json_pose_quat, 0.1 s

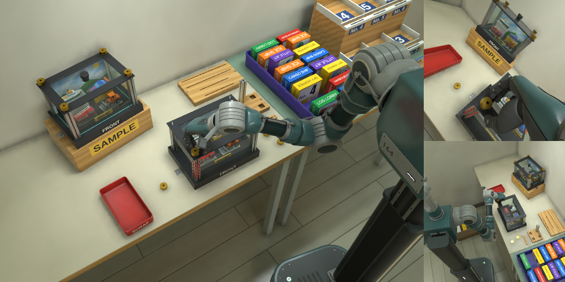R 422 -383 184, 1 0 -100, 52 -85 0, 34, tips 15 22 124, 24 71 125, 6 72 125, -10 40 66, -22 39 59. Base. Camera 639 327 1130, -22 -59 -78, -94 34 0
{"arm": {"position": [0.422, -0.383, 0.184], "rotation": [0.000, 0.963, 0.271, 0.007], "gripper": 0.034, "thumb": [0.015, 0.022, 0.124], "index": [0.024, 0.071, 0.125], "middle": [0.006, 0.072, 0.125], "ring": [-0.010, 0.040, 0.066], "little": [-0.022, 0.039, 0.059]}, "base": [0.000, 0.000, 0.000]}

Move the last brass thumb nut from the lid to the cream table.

{"arm": {"position": [0.435, -0.374, 0.184], "rotation": [-0.001, 0.963, 0.271, 0.006], "gripper": 0.033, "thumb": [0.015, 0.022, 0.125], "middle": [0.006, 0.071, 0.125], "little": [-0.021, 0.039, 0.059]}}
